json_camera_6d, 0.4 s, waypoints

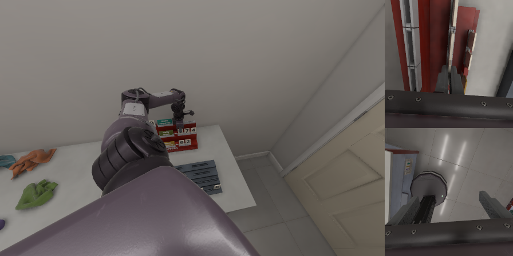R 464 388 175, 0 69 73, 55 61 -58, 110. L -86 16 923, 0 69 73, 15 72 -68, 3. Base. Head 57 46. Camera 839, 0 -69 -73
{"right": {"position": [0.464, 0.388, 0.175], "rotation": [0.838, -0.396, 0.376, 0.546, 0.608, -0.576], "gripper": 0.110}, "left": {"position": [-0.086, 0.016, 0.923], "rotation": [0.989, -0.107, 0.099, 0.145, 0.718, -0.681], "gripper": 0.003}, "base": [0.000, 0.000, 0.000], "head": [0.994, 0.811]}

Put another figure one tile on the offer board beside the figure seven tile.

{"right": {"position": [0.464, 0.388, 0.175], "rotation": [0.838, -0.397, 0.375, 0.546, 0.609, -0.575], "gripper": 0.110}, "left": {"position": [-0.086, 0.017, 0.924], "rotation": [0.989, -0.108, 0.100, 0.147, 0.718, -0.680], "gripper": 0.024}, "base": [0.000, 0.000, 0.000], "head": [0.992, 0.811]}
